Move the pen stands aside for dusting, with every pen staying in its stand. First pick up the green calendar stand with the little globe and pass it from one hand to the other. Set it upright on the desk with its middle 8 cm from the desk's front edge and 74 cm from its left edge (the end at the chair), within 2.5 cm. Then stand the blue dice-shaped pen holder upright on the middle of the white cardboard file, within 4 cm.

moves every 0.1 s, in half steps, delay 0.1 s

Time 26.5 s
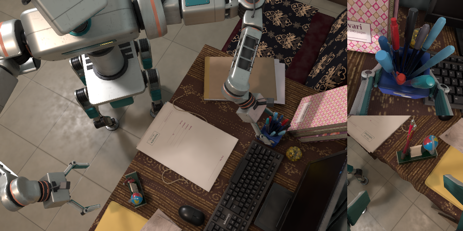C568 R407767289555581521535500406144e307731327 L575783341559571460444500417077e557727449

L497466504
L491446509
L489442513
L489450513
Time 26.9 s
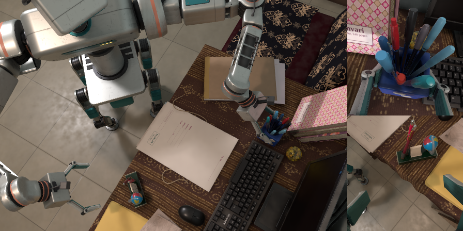C568 R407766289555581521535500406144e307731327 L574778342559571460444500417077e556725450

R500502500 L491464509
hold
hold
hold
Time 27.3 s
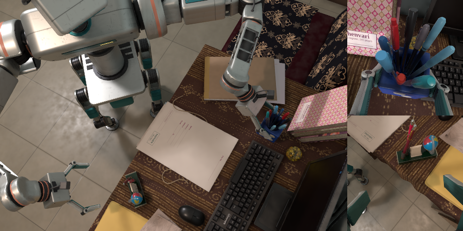C568 R407767289555581521535500406144e307731327 L573772344559571460444500417077e556725451

hold
L486500499
L470500498
L445500496500502500500
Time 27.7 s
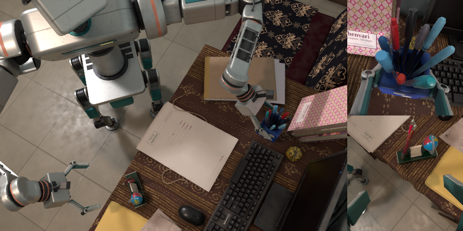C568 R407767289555581521535500406144e307731327 L570772343559571460444500417077e556724450

L425500493500504500500e497492474
L401500490500506500500e495492457
L381502490501506502500
L368502487500506500500
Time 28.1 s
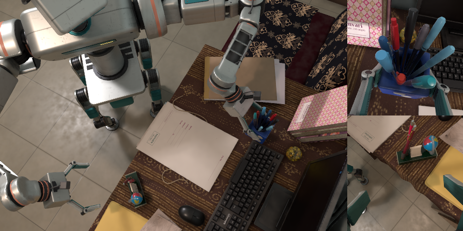C568 R407767289555581521535500406144e307731327 L554773342557571458441500419077e556723445

L361502487500506500500
L359500488500506500500
L359502488501508502500e466450404
L359504488501508502500e454434398
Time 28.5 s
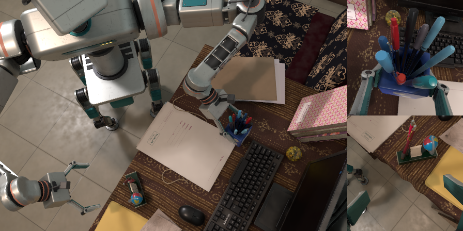C568 R407766289555581521535500406144e307731327 L534773340556570457439500421077e553717431

R500502500 L358502486501508502500e440416394
L357500489500508500500e429416390
L360502489
L365506489503506501500
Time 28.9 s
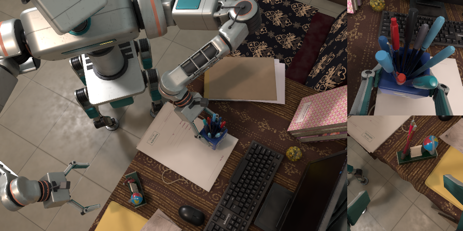C568 R407767289555581521535500406144e307730327 L509774337554570454436500423077e542704413

L373510489501506502500
L397524490501506502500
L424540494
L455548497
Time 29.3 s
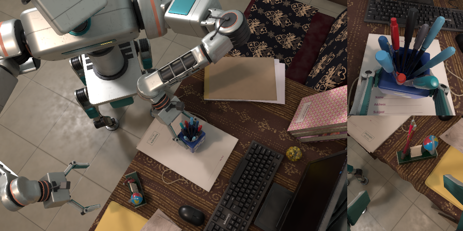C568 R407766289555581521535500406144e307730327 L494777335553571453434500425077e531701398

L478542498500502500500e487528471
L491526500e497524486
Le503512496
hold
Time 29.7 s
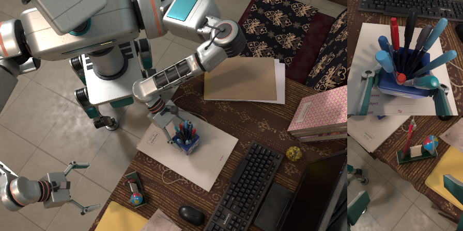C568 R407766289555581521535500406144e307730327 L491782335553571453433500426077e529705394

hold
hold
L500502500500500500535
hold
hold
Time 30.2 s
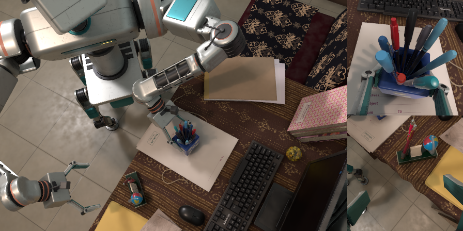C568 R407767289555581521535500406144e307730327 L491782335553571453433500426077e529704394

hold
L500500500
hold
L498498501
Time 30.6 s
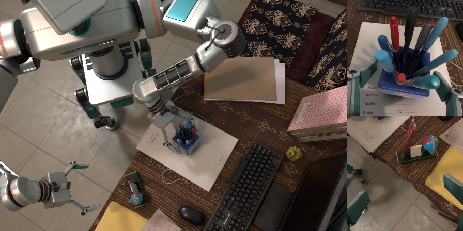C568 R407767289555581521535500406144e307730327 L491782335553571453433500426112e529705394

L494492506501500502500
L488484511502500504500
L479470520505500504500
L471458530506500506500
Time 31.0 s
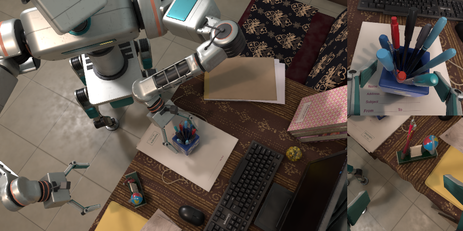C568 R407767289555581521535500406144e307730327 L489781336552571453433500426112e529703395

L457446539510500510500
L447436549515500515500
L442430552518500520500
L443430554520500521500e502476517
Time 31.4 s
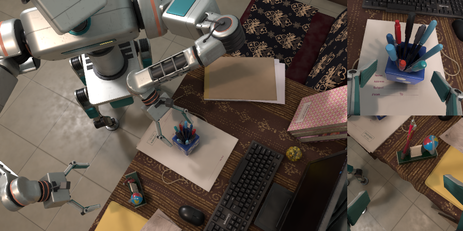C568 R407767289555581521535500406144e307730327 L483772342547577457433500426112e528698397

L447436549520500521500
L455446543519500519500
L465460532515500515500
L476472522510500510500
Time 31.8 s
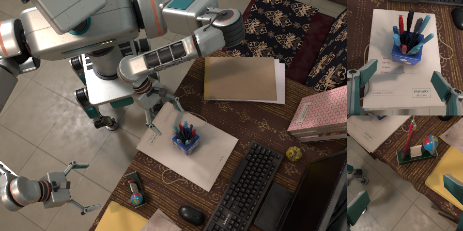C568 R407767289555581521535500406144e307730327 L474762350538586465433500426112e529695399

L486482512
hold
L496496502501500502500
hold
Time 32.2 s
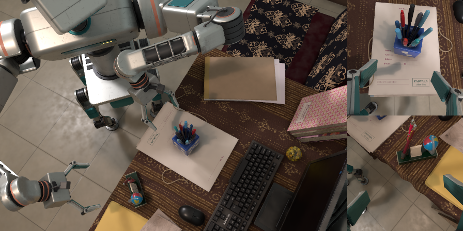C568 R407767289555581521535500406144e307730327 L472759352535588468433500426112e528694399

hold
hold
hold
hold
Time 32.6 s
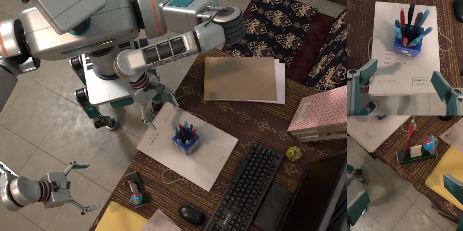C568 R407767289555581521535500406144e307730327 L472759352535588468433500426112e529694399

hold
hold
hold
hold
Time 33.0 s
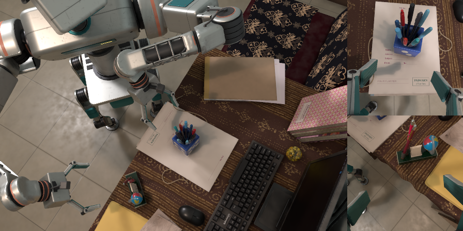C568 R407767289555581521535500406144e307730327 L472759352535588468433500426112e529694399

done
